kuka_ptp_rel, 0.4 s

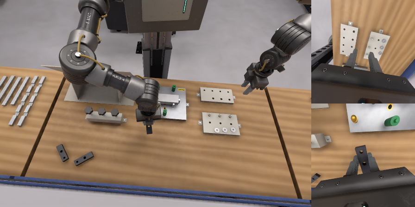R joints 84 14 -109 91 -70 -6 -13, 506 -116 100, 0 0 -100, 0 100 0, 28. L joints 111 53 -123 123 -70 3 56, 431 359 227, 0 0 -100, 98 -18 0, 34. Torso joints 880. Base. Camera 811 -139 857, -47 8 -88, 11 99 3

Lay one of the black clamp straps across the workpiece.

R: PTP_REL {A1 0.79, A2 -8.19, A3 -1.57, A4 10.16, A5 -0.76, A6 -2.40, A7 22.80}
R: GRIP(0.3)
L: PTP_REL {A1 -0.05, A2 -0.09, A3 0.03, A4 0.06, A5 0.02, A6 -0.04, A7 0.14}
